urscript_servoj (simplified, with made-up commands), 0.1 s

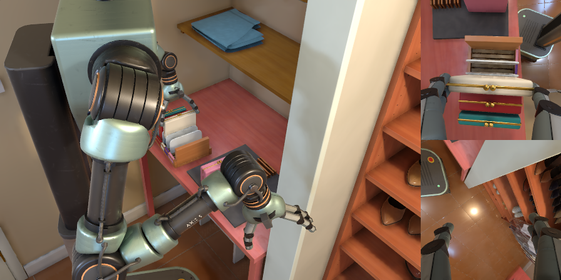R joints -23 18 142 12 -93 17, 362 -265 398, 41 0 -91, 91 -5 41, 126, tips 0 -75 146, 12 74 147, -12 74 147. L joints -37 51 77 84 -43 -12, 209 510 154, 14 -24 -96, -94 -34 -5, 126, tips 0 75 145, 12 -77 145, -12 -78 145. Torso joints 923. Base. Camera 112 -795 1185, 13 74 -66, 99 -17 0
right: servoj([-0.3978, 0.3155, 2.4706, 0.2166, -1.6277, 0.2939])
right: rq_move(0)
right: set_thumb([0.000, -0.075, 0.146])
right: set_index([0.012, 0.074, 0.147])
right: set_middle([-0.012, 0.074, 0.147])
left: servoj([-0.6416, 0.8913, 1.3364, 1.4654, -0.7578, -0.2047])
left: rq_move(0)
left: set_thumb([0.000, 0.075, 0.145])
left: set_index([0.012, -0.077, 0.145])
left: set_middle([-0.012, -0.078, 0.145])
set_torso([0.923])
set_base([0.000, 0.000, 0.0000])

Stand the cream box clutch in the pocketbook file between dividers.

right: servoj([-0.3980, 0.3197, 2.4696, 0.2196, -1.6260, 0.2970])
left: servoj([-0.5300, 0.8012, 1.1769, 1.4884, -0.8084, -0.3622])
left: rq_move(12)
left: set_thumb([0.000, 0.047, 0.152])
left: set_index([0.012, -0.053, 0.152])
left: set_middle([-0.012, -0.052, 0.152])
set_base([0.000, 0.000, -0.0002])
